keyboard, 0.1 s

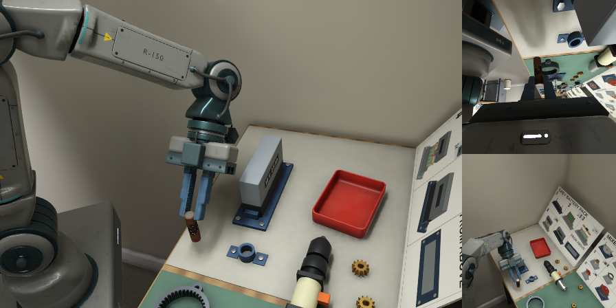R -130 506 471, -27 71 -65, 92 -1 -39, 17. Camera 604, -8 63 77, 99 13 0

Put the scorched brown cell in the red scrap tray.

> d15 r14 w3 i2 e1 l1 x6
